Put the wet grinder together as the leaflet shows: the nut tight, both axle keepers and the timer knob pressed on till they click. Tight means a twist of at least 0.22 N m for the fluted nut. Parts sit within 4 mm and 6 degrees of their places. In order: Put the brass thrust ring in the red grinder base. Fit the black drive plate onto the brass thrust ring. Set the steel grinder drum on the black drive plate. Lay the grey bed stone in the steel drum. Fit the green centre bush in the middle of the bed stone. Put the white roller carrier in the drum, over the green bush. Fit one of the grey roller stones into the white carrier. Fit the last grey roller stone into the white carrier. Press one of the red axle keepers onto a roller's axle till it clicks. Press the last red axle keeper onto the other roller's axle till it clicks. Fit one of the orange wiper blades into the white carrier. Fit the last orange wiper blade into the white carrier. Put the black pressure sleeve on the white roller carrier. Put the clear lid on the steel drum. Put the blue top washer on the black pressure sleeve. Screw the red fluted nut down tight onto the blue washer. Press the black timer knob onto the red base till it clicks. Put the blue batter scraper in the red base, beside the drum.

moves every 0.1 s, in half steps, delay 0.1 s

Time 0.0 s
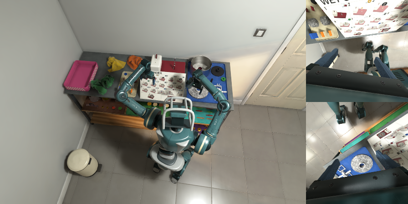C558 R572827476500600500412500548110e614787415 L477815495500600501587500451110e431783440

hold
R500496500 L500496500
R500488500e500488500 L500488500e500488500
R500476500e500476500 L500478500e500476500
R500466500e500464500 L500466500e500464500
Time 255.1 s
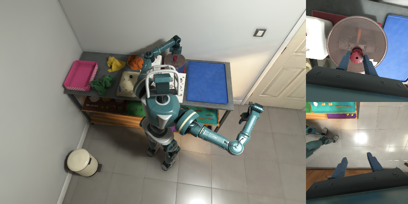C558 R659826400500600500600500508060e616791342 L542838585500600500598500478039e482790540

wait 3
L500502500
hold
hold
L500502500500542498500
L500502500500584498500
L500502500498602500500
L500502500498604500500
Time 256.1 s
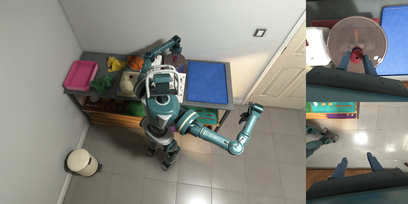C558 R659826400500600500600500508060e616791342 L542838585501600500582500443039e482791540

L500502500498604500500
L498502500498606498500e494496502
L498502500498606498500
L498502500500606500500
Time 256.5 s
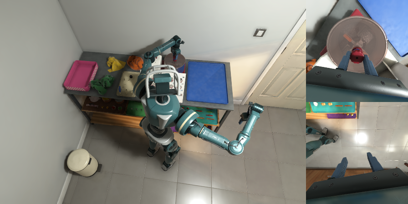C558 R659826400500600500600500508060e616791342 L542838585501600500532500405039e482791540

L500502500500606500500
L500502500500604500500
Re500502500 L500502500500606500500e500494500
L498502500500606500500
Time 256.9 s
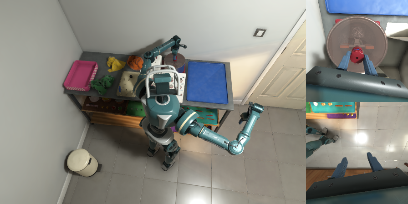C558 R659826400500600500600500508060e616791342 L542838585501600500459501409039e481791540

L498502500500606500500
L498502500500600500500
L500502500500566500500
hold
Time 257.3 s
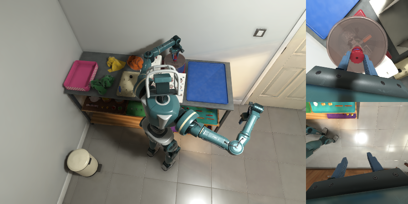C558 R659826400500600500600500508060e616791342 L542838585501600500406501465039e481790540

hold
hold
L498500500500502500510
hold
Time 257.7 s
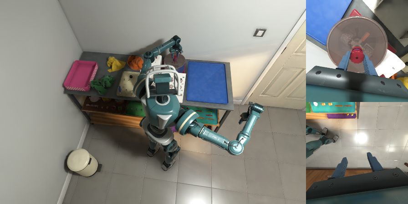C558 R659826400500600500600500508060e616791342 L542838585501600500405501470039e481790540

hold
L502500500500502500500
L500488500
L494464500500500500500
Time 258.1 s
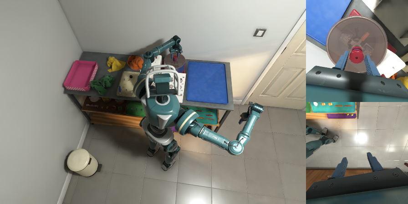C558 R659826400500600500600500508060e616791342 L542838584501600500404501471049e481790540

L470454498500494500500
L430464492500488500500e424484506
L398478489500484500496
L386486488500482500500
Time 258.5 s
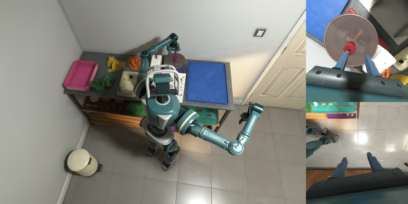C558 R660826401500600500600500508060e616791342 L533830584501600500406501465049e474788541

L388494488498482500500
L388502488498482500500
L389512486498480502500
L389524486498480502500
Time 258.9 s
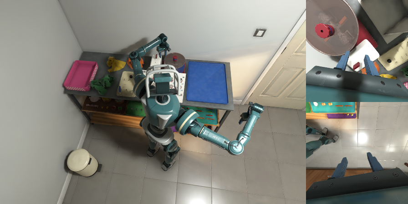C558 R659826400500600500600500508060e616790342 L509829581501600500411501454045e451788539

L392536488500482500500
L394544488500482500500
L398548489498482500500
L398550489498482500500
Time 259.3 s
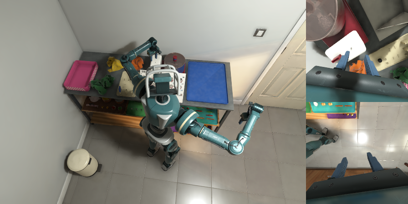C558 R659826400500600500600500508060e616790342 L487837579501600500419501442045e431790531

L398552489500482502500
L400554489500482502500
L404558489500482500500e448498453
Re500498500 L404564491500482500500e454498458
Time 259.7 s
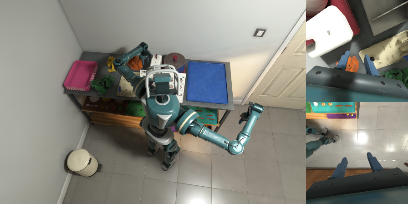C558 R659826400500600500600500508060e616790342 L466848576500600500427500432045e418790522

L410568491500482500500e464498464
L414572494500482500500e474494471
L418578494500482500500e479498479
L420582494500482502500
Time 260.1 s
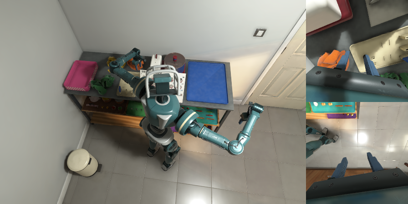C558 R659826400500600500600500508060e616790342 L446865575501600500438500422045e409789513

L424582494500484502500
L424582494500484500500
L434572497502484500500
L448558497502486500500
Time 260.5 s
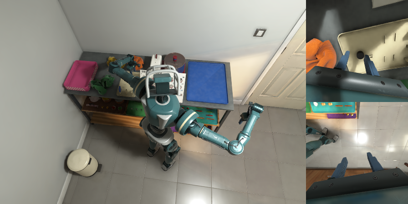C558 R659826401500600500600500508060e616790342 L432880574501600499446500416045e409789512

L468536498
L486516499
L496504500500500502500
hold
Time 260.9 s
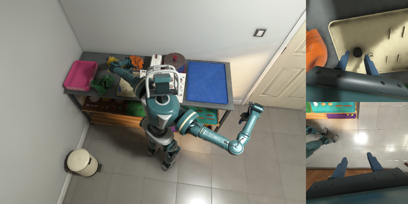C558 R659826400500600500600500508060e616790342 L426887574500600500450500413045e410790514

hold
L502508498500498500500
L504518494
L504524496
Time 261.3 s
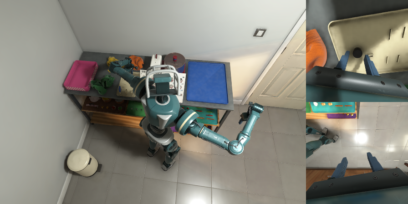C558 R659826400500600500600500508060e616790342 L427889573500600500451500413045e410790514

L502522498
L500514500
hold
hold
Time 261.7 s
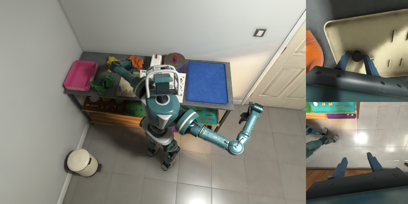C558 R659826401500600500600500508060e616790342 L427892573500600500451500413045e412791516

L500500500500500500460
L500500500500500500460
L500500500500500500461
hold
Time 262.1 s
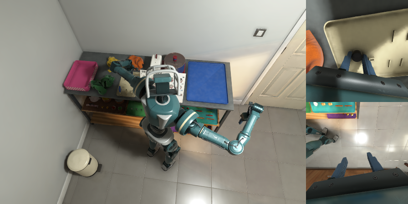C558 R659826401500600500600500508060e616790342 L427892573500600500451500413031e412791516

hold
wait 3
L502478500
L510456501
L530436504
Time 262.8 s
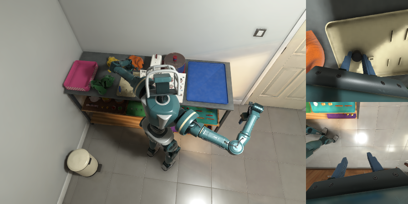C558 R659826401500600500600500508060e616790342 L428887573500600500451500413031e410790514

L554428505
L568422506
L574418506
L574418506
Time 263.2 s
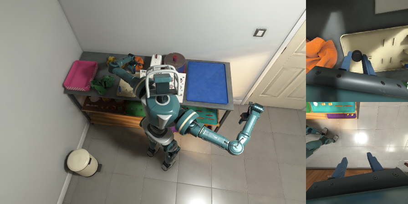C558 R659826401500600500600500508060e616790342 L440871574500600500451500413031e408788512

L576420508
L580424510
L585428512
L589436515
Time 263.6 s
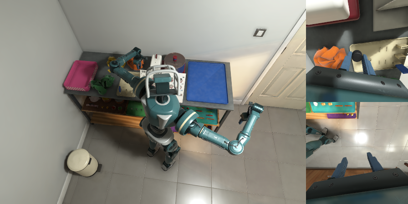C558 R659826400500600500600500508060e616790342 L454857575500600500451500413031e411789514

L591442517
L597448519
L599454521
Re500502500 L599460521e569498550
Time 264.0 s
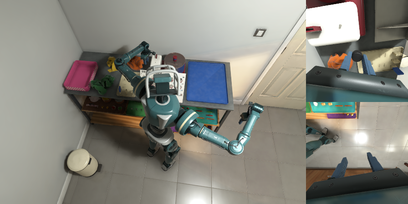C558 R659826401500600500600500508060e616790342 L474845579500600500451500413031e420791524

L597462523
L581468518
L558480511
L532488508
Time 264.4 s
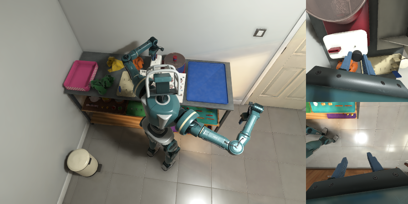C558 R659826401500600500600500508060e616790342 L493837583500600500451499413031e437791534

hold
hold
hold
L496520500500500498500
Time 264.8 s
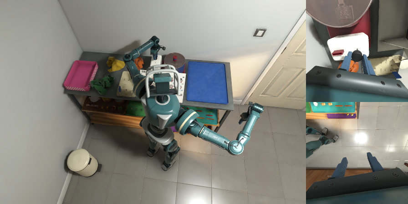C558 R659826401500600500600500508060e616790342 L494836583500600500451500413031e438791535

L494538498
L494546498500500498500
L498544500
L500536500
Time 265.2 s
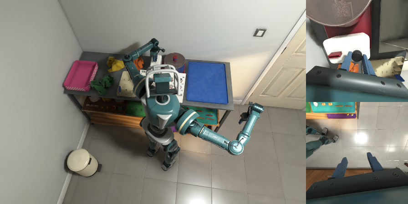C558 R659826401500600500600500508060e616790342 L493844583501600500451501413031e436792534

L502526500
L500524500
L500528500
L500530500
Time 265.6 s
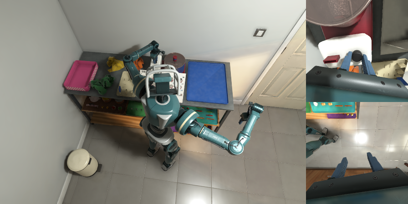C558 R659826400500600500600500508060e616790342 L494850583502600500451501413031e436793534

L498538500
L498538500
hold
hold
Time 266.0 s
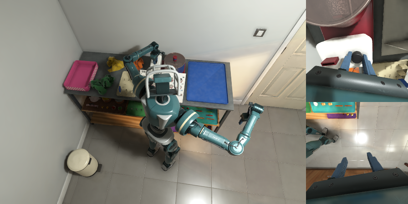C558 R659826400500600501600500508060e616790342 L494852583502600500451501413031e436794534

hold
L498510502
L498498502
L498494500
hold
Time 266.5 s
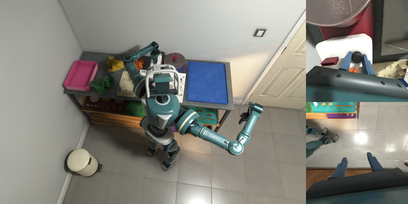C558 R659826401500600500600500508060e616790342 L494852583501600500451501413031e436794534

hold
L498496502
L498498502500500500511
hold
L500500500
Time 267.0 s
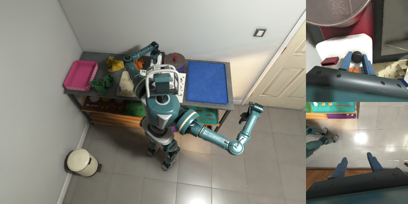C558 R659826400500600500600500508060e616790342 L494851583502600500451501413036e436794534

hold
L500498498
L498476498
L492450500500498500500
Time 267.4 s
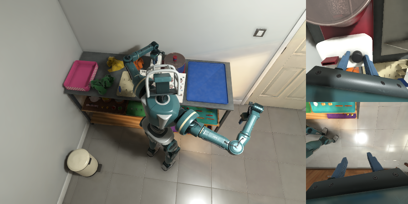C558 R659826401500600500600500508060e616790342 L494851583501600500451501413042e436794534

L474436497500484500500
L450442489500470500482
L433460488500462500500
L429482486500460500500
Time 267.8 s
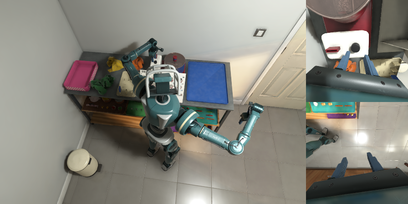C558 R659826401500600500600500508060e616790342 L488840582501600500461501408041e432792532

L429512486498460502500
L427536486498460502500
L423550486500460500500
L425552486500460500500e454498460
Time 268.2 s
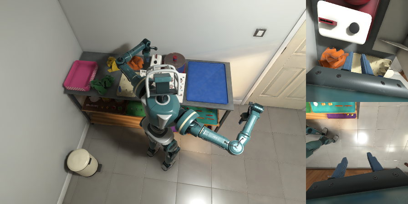C558 R659826400500600500600500508060e616790342 L473841580501600500489500401024e421790525

Re500498500 L425552486500460500500e460500464
L425552486500460500500e464498464
Re500494500 L427550484500460500500e466496462
L425548480500460500500e466496464
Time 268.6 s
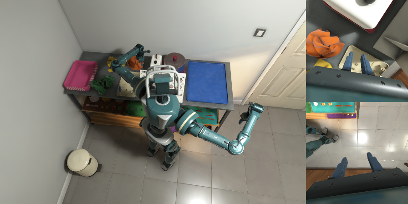C558 R659826401500600500600500508060e616790342 L456853576501600500521500402024e411789515

L429544474500460500500
L432538468500460500500
L436534461500460502500
L436528455500460500500
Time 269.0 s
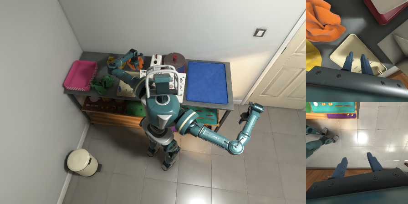C558 R659826400500600500600500508060e616789342 L443862572501600500545500411024e406788508

L439522447500462500500
L441518441500460500500e469490440
L445512435500460500500
L448510429500460500500
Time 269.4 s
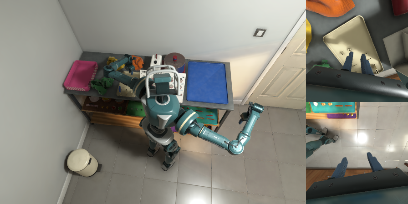C558 R659826401500600500600500508060e616789342 L429867559501600501571500430024e398785494

L448506423498460500500
L450504423498462500500
L450504423500462500500e484486423
L450506423500460500500
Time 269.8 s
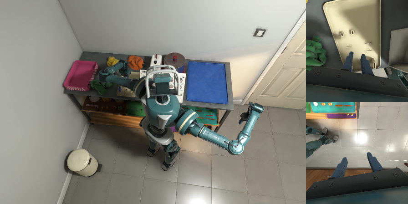C558 R659826400500600500600500508060e616789342 L418868544501600500588500453024e394780478

L448506423500460500500
L450504425498462500500
L459502438498468500500
L470502454500476500500
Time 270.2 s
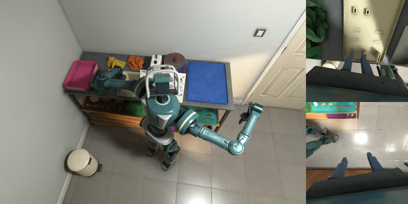C558 R659826400500600500600500508060e616789342 L409870530501600501597499476024e393777466

L483502475500488500500
hold
hold
hold
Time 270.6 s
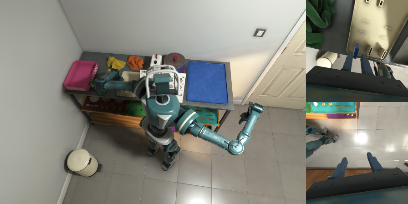C558 R659826400500600500600500508060e616789342 L405870524501600501599499487024e393776460

L498518502500500502500e503486524
L494536502498498502500e504480542
L494544500498498502500e502494540
L498540500e499510524
